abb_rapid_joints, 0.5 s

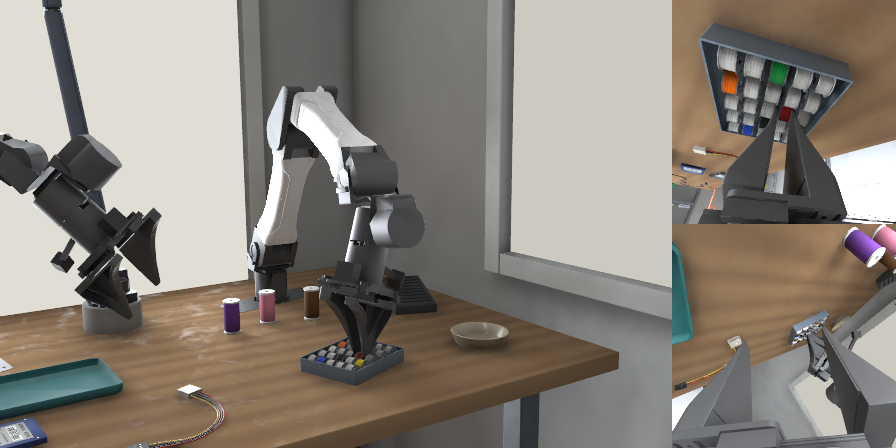R joints 51 -28 139 25 87 34, 217 -55 106, 40 57 -72, -41 81 42, 75. L joints 16 31 86 54 71 -59, 457 167 27, 5 -36 -93, 97 23 -3, 14. Camera 1187 -531 376, -74 66 -16, 67 74 -2
T_ROB_R: MoveAbsJ [50.9,-27.9,139.0,24.8,87.1,33.7], vmax, fine, tool0;
T_ROB_R: g_MoveTo 75.0;
T_ROB_L: MoveAbsJ [15.6,30.7,86.1,54.0,70.5,-59.4], vmax, fine, tool0;
T_ROB_L: g_MoveTo 13.8;

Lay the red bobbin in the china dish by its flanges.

T_ROB_L: MoveAbsJ [15.6,30.8,86.1,54.0,70.6,-59.1], vmax, fine, tool0;
T_ROB_L: g_MoveTo 8.8;
